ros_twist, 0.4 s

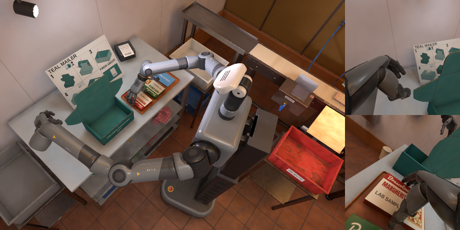R 567 -177 894, -4 6 -100, 30 95 5, 96, tips 17 -15 121, 29 106 123, 6 107 124, -18 107 120. L 784 249 1124, 1 -55 -84, -97 20 -14, 40, tips 17 -19 124, 26 -75 125, 6 -75 125, -15 -76 121. Base. Camera 127 543 2156, 13 -48 -87, -91 -40 9

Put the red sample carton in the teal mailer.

right_twist: {linear: {x: 0.001, y: 0.002, z: -0.002}, angular: {x: 0.00, y: 0.00, z: 0.00}}
right_gripper: {position: 0.085}
right_thumb: {thumb_x: 0.000, thumb_y: 0.023, thumb_z: 0.004}
right_index: {index_x: -0.001, index_y: -0.019, index_z: 0.004}
right_middle: {middle_x: 0.000, middle_y: -0.004, middle_z: 0.001}
right_ring: {ring_x: 0.000, ring_y: -0.008, ring_z: 0.000}
left_twist: {linear: {x: 0.000, y: 0.000, z: 0.000}, angular: {x: 0.00, y: 0.00, z: 0.00}}
left_gripper: {position: 0.040}
left_thumb: {thumb_x: 0.000, thumb_y: 0.000, thumb_z: 0.000}
left_index: {index_x: 0.000, index_y: 0.000, index_z: 0.000}
left_middle: {middle_x: 0.000, middle_y: 0.000, middle_z: 0.000}
left_ring: {ring_x: 0.000, ring_y: 0.000, ring_z: 0.000}
cmd_vel: {linear: {x: 0.000, y: 0.000}, angular: {z: 0.000}}
